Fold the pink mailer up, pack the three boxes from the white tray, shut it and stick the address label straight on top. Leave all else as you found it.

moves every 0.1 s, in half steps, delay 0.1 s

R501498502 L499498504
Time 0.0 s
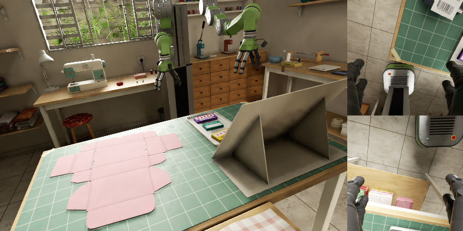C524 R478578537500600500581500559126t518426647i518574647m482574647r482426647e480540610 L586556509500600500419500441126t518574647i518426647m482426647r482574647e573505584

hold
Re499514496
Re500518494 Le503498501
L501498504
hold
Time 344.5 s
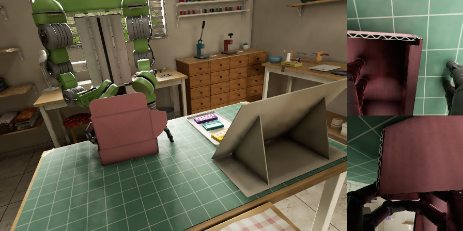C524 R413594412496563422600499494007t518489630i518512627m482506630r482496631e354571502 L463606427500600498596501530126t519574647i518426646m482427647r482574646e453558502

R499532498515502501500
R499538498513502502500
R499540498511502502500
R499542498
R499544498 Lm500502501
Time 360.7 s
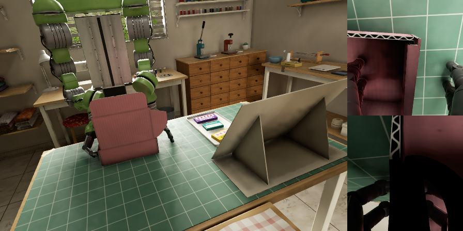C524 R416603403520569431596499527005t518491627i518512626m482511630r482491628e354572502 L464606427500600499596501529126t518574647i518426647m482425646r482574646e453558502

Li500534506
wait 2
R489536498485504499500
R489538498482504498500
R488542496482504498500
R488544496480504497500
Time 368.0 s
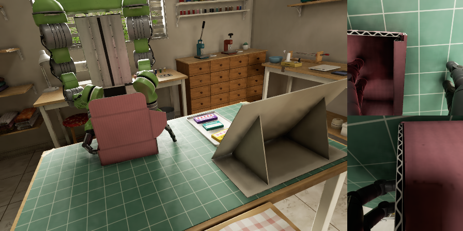C524 R415603407516577438597500526007t519490629i518513629m482512631r482490629e355571501 L466605427503600500596498527126t518574646i518425646m482425646r482574646e453557501

Rt500497499i500503500r500498499
Ri500503500m500503500r500498500 Lm500508503
Rt500496500i500504500m500503500r500497500
Rt500498501m500503500r500497500
Rt500499500i500503499
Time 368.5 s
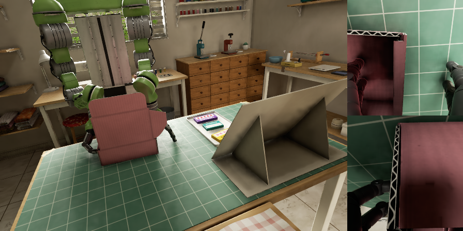C524 R415603407516577439597500526017t519485629i518518629m482516631r482486629e355571501 L466605427502600500596498527126t518574647i518425647m482426646r482574646e453557501

Rr500499500 Li500513504
hold
R499502498i500499500
R500500500 Lm500508503
Ri500498500
Ri500498500
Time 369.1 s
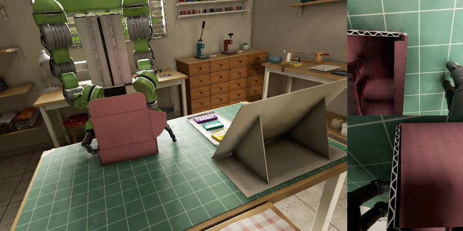C524 R415603407516577439597500526020t519485629i518521629m482517631r482484629e355571501 L466605427502600500596498527126t518574647i518425646m482426647r482574646e453557501

Ri500498500
Ri500497500
hold
Li500513504m500509503
R497504497
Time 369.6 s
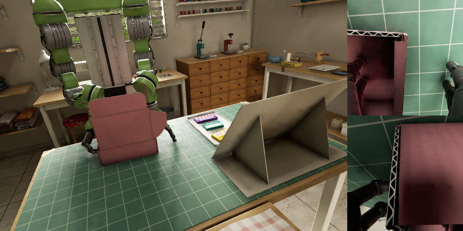C524 R415602407516577439597500526018t519485629i518519629m482517631r482484629e355571501 L466605427502600500596498527126t518574647i518425646m482426647r482574646e453558501

Li500514505
R499502496i500498499
hold
Lm500508503
hold
R498496501493500498500
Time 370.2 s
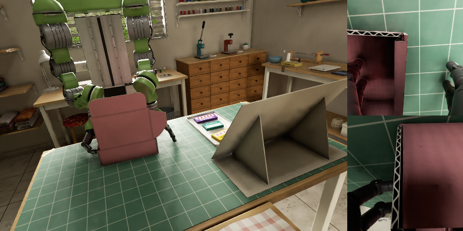C524 R415603407516577439597500526017t519485629i518518629m482517631r482484629e355571501 L466605427502600500596498527126t518574647i518426646m482426647r482574646e453557501

R497492503484500497500
R498488505482500496500i500499499
R498486507481500494500
R499484509481500494500
R496484508479500495500
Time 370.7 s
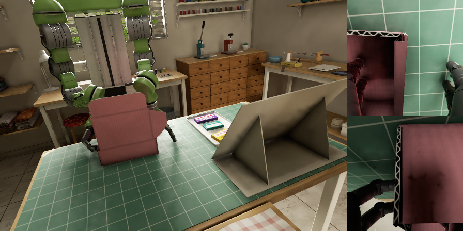C524 R415599409519567428597500525017t519485629i518518629m482517631r482484629e350572506 L466605427502600500596498527126t518574647i518426646m482426647r482574646e453557501

R496486508482504496500
R496488508486510497500 Li500515505
R498490505490514497500i500499500
R496494501493518498500
R498496501496520499500
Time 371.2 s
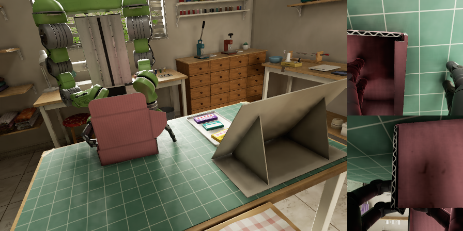C524 R414595411516557419598500519017t519485629i518518629m482517631r482484629e345572509 L466605427502600500596498527126t518574647i518426646m482426647r482574646e453557501

R500498500497520499500
R497498499500520500500
R497498499500520500500
R497498499498520501500
R497500499498520501500
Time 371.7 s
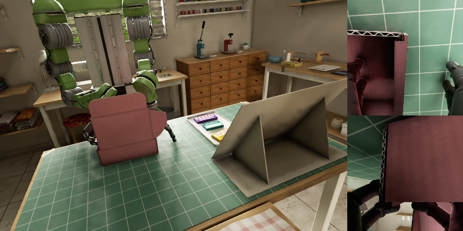C524 R413594411499554416600500499018t519485629i518519629m482517631r482484629e349573506 L466605427502600500596498527126t518574647i518426646m482426647r482574646e453557501

R499500498500514500500
R499500498500506500500
hold
hold
R499504498t500500502i500501501m500498500r500500502 Li500516505
R501504497t500503502m500495500r500503502
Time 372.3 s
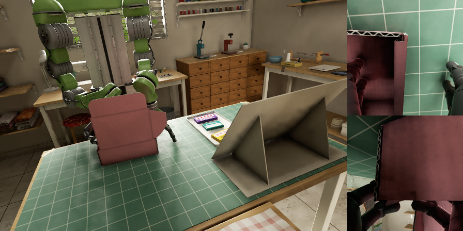C524 R412593412493553416600499491018t519485629i518519629m482517631r482484629e352573503 L466605427502600500596498527126t518574647i518426646m482426647r482574646e453557501

Rm500495500r500504501
Rt500504501i500501501m500495500r500505500
Rt500498500m500495500r500506500
Rm500495500r500505500
Rm500494500r500505500
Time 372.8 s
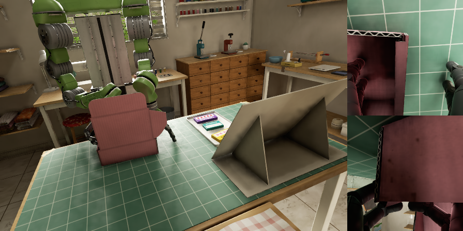C524 R412594412492553416600500491017t519487631i518521630m482512631r482488631e352573503 L466605427502600500596498527126t518574647i518426647m482426647r482574646e453557501

Rt500500499m500497499
Rt500504498i500495498m500496497r500504497
Ri500494498r500504497
Rt500505499i500493498m500496497r500505497
Rt500504498m500496497
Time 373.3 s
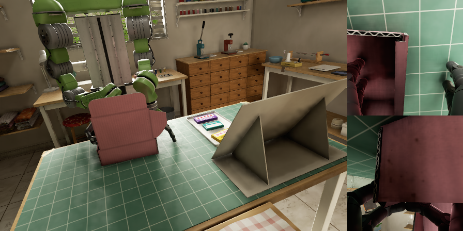C524 R412594412493553416600499491018t519486630i518520630m482506630r482493630e352573503 L466605427502600500596498527126t518574647i518426647m482426647r482574646e453558501

Rt500504498i500495498m500495497r500505497 L503532508
R501502497t500504498m500494497r500506497
hold
Ri500495498
Rt500505498i500494498m500493496r500507496 Lm500507502
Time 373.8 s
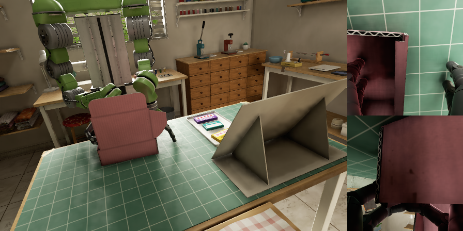C524 R412594412493553416600500491012t519488630i518516629m482506629r482494630e352573503 L466605427502600500596498527126t518574647i518426647m482426647r482574646e453558501

R504502499i500493497m500491495r500509495
Rt500506497i500493497m500490495r500510495
Rt500507496i500493496m500489494r500511494 Lm500507503
Ri500493496m500488493r500512493
Rt500508496i500492497m500487493r500513493
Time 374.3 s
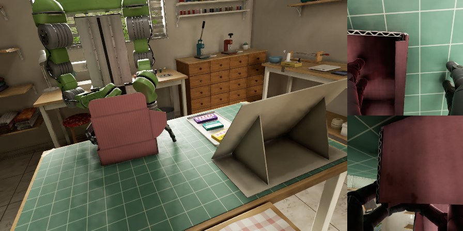C524 R412594412493553416600500491008t519489630i518514629m482506630r482494630e352573503 L466605426502600500596498527126t518574647i518426647m482426647r482574646e453557501

hold
R503500497501502502500i500492496r500513492
R504500499498502507500t500508495 Lm500506502
R506502498496500512500m500487492
R506502498497500514500
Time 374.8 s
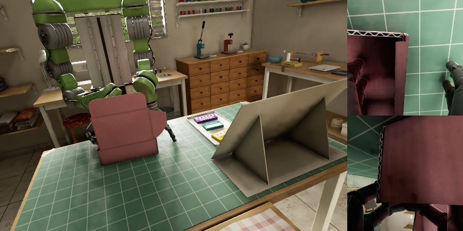C524 R412594412491553416600502491007t519490630i518514629m482506631r482495631e353573503 L466605427502600500596498528126t518574647i518426647m482426647r482574646e453558501

R506504498498502511500
R504506499499502504500
R503510497
R503512497
R503514497 Li500515506
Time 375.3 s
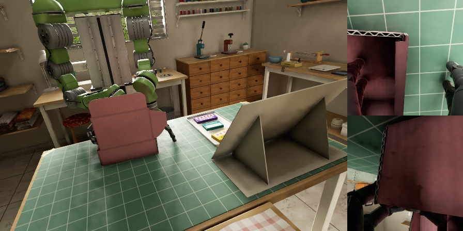C524 R412594412487550414599509491007t519490630i518513628m482506631r482495631e354573502 L466605427502600500596498528126t518574647i518426646m482426647r482574646e453557501

R503516497i500493498
R503518497
R501520497
R501522497
Rt500508496i500492497
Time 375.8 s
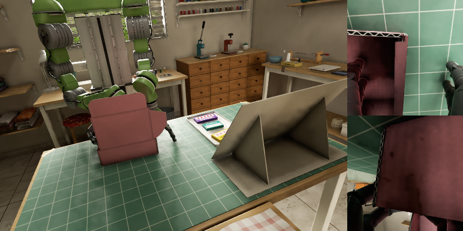C524 R413594412488550414599509491007t519489630i518513628m482505630r482495630e354573502 L466605427503600500596497528126t518574647i518426647m482426647r482574646e453557500

Li500516504m500505502
hold
hold
hold
hold
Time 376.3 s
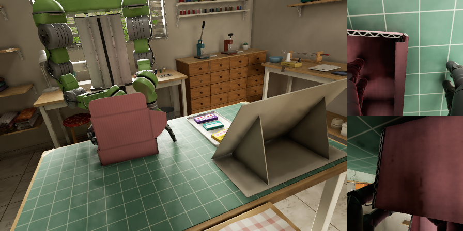C524 R413594412488550414599508491007t518489630i518512628m482505630r482495630e354573502 L466605427503600500596497528126t518574647i518426646m482426647r482574646e453558501

R501522497
R501524497
R499526498
R499528496
R499530496
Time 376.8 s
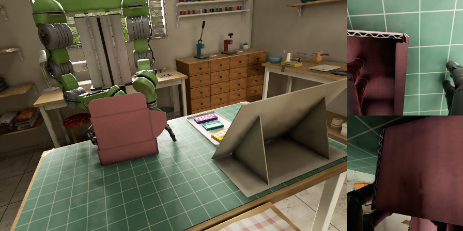C524 R413595412488550414599508491007t518489631i518512628m482505630r482495630e354573502 L466605427503600499596497528126t518574647i518426646m482426647r482574646e453558501

R499532496
Lm500505502
hold
Lm500504502
Li500517505
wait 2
R499526498t500505498i500496499m500494497r500507497
R497518499t500499500i500499500m500499500r500501500
R499512496i500501500m500501500r500499500 Li500517506m500504501
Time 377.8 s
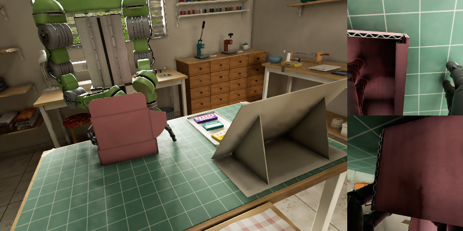C524 R413595412488549414599508491007t518488631i518512628m482505630r482494630e354573502 L466605427503600499596497529126t518574647i518426646m482426647r482574646e453558501

R499508496t500498500i500502500m500502500r500499500
R497504499502500499500t500498499i500503500m500503500r500499499
R497500499501500497500t500497500i500503500m500504501r500499499 Li500518506
R499498498502500495500t500492500i500509501m500515501r500489499
R499496498504500492500t500488501i500515502m500523501r500483500 Lm500505502
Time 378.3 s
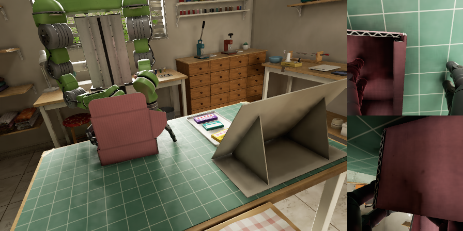C524 R412594412488551415599507491015t518484631i518515628m482508629r482491630e354573502 L466605427502600500596498527126t518574647i518425646m482426646r482574646e453558501

R499494496511494490500t500489500i500515502r500483500 Li500519506
R499490496521488488500i500509501m500510500
R497488503534484494500i500503501
R497486510545478501500i500499500
R498488513551474505500i500498501
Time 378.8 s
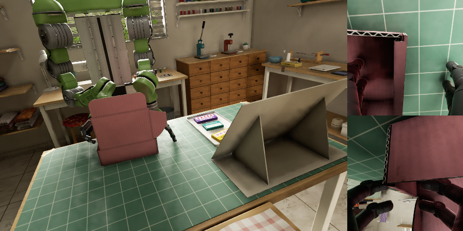C524 R412592413500567426600501500042t518472631i518530630m482528630r482473630e353572503 L466605427502600500596498528126t518574647i518425647m482426646r482574646e453557501

R497488514551474507500
R493488511550470508500 Li500519505
R487488505545466507500
R476488498539460507500
R469490492532454506500 Li500520506
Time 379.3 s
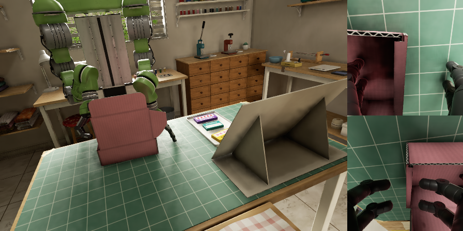C524 R410589417511592462596501530040t518472631i518528631m482528630r482473630e360566495 L466605427502600500596498528126t518574647i518426646m482426646r482574646e453557501

R463492486525450504500
R457492479520446503500
R456492478516444503500
R458492477515444501500
R463492475510444499500
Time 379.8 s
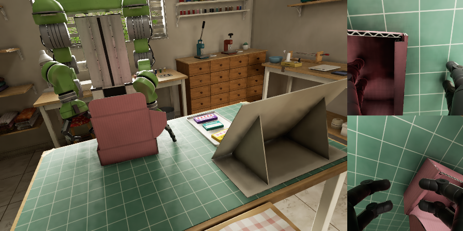C524 R400587414520597489571493570040t518472631i518528631m482528630r482473630e361558486 L466605427502600500596498527126t518574647i518426646m482426647r482574646e453558501

R472492470506444498500
R485492465500444494500
R496492459495446491500 Lm500504502
R503492456489446487500 Li500520506
R509492454486448486500
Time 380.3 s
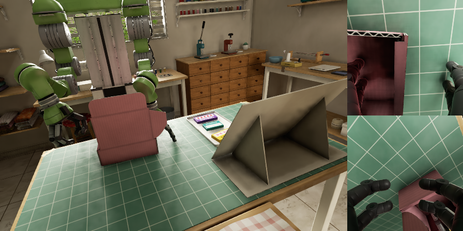C524 R395584406527596503527490596040t518472631i518528631m482528630r482473630e361549475 L466605427502600500596498527126t518574647i518426646m482426647r482574646e453558501

R511492454486448484500
R517494453486448484500
R534494452488454485500
R548494457490464489500
R550496484494480494500e515492482 Li500520506
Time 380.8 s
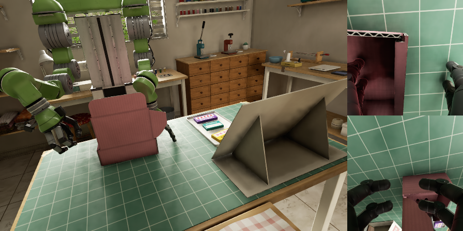C524 R401582394538592508480500598040t518472631i518528631m482528630r482473630e362545463 L466605427503600499596498527126t518574647i518426646m482427647r482574646e453558501

R541500515497494497500e510504511
R535504532e507512525 Lm500503501
R534504535e507514525 Li500521506
R537502527e509510518
R541502519e513506512
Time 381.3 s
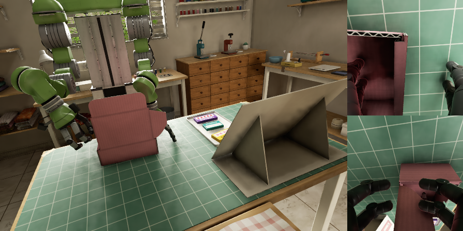C524 R411581399540591508475503597040t518472631i518528631m482528630r482473630e365545464 L466605427502600499596498527126t518574647i518426646m482426647r482574646e453557501

R544502510
R545502501m500500501
R545500490
R545500482
R534500475
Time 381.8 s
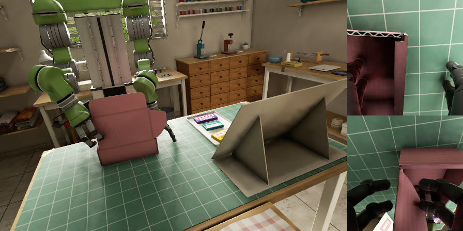C524 R423581400540591508474502597040t518472631i518528631m482528631r482472630e370545463 L466605427502600500596498527126t518574647i518426646m482426647r482574646e453558501

R520500474 Lm500503501
R509500478
R505500483
R502502489 Li500521507m500502502
R498502494m500498499
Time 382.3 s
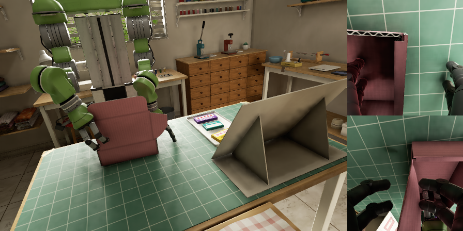C524 R427581395540591508474503597040t518472631i518528631m482529631r482472630e373543458 L466605426502600500596498527126t518574647i518426646m482426646r482574646e453557501

R485502512
R468502522m500497499 Lm500503501
R442502516 Li500522506
R423502504
R413510501501500502500
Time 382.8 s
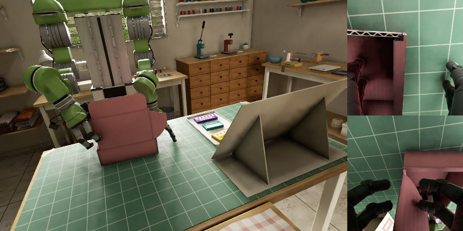C524 R418581398540591507475503597040t518472631i518528631m482527631r482472630e369545462 L466605427502600500596498527126t518574647i518426647m482426647r482574646e453557501

R411518506501500504500m500501500
R415530518500500506500
R421540528499500509500 Li500521505m500502500
R426544535499500509500
R431540533501498508500
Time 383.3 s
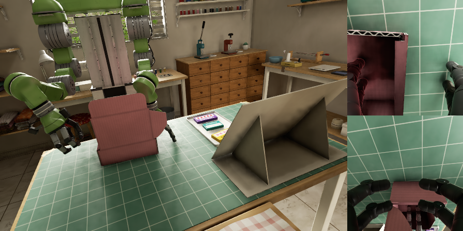C524 R396588402536593506475503597040t518472631i518528631m482528630r482472630e360548470 L466605426502600500596498527126t518574647i518426647m482426647r482574646e453557501

R456526520
R486512507501500502500
Lm500502501
hold
R504498494
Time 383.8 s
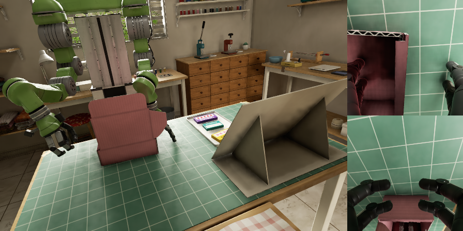C524 R388593406534594506475503597040t518472631i518528631m482528630r482472630e357550477 L466605426502600500596498527126t518574647i518426646m482426646r482574646e453557501

R517482477501500497500
R533466456502500495500
R542460447502500493500
R545460448502500493500
R553468453502500493500
